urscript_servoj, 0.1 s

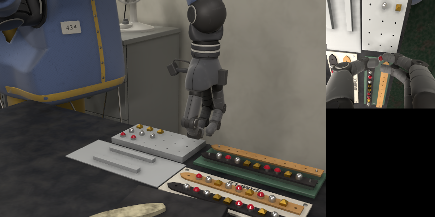R joints 119 27 -122 99 -69 23 55, 794 -148 50, -1 -1 -100, -24 97 0, 3, tips 0 -15 159, 15 13 161, -15 9 159. Torso joints 444. Base. Camera 1313 -801 396, -66 68 -32, 72 70 0
servoj([2.0835, 0.4773, -2.1285, 1.7328, -1.2083, 0.3972, 0.9605])
rq_move(249)
set_thumb([0.000, -0.015, 0.159])
set_index([0.015, 0.013, 0.161])
set_middle([-0.015, 0.009, 0.159])
set_torso([0.444])
set_base([0.000, 0.000, 0.0000])

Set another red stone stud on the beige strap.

servoj([2.0623, 0.4204, -2.1330, 1.6351, -1.2011, 0.4130, 0.9801])
rq_move(255)
set_thumb([0.000, -0.012, 0.157])
set_index([0.015, 0.010, 0.159])
set_torso([0.445])
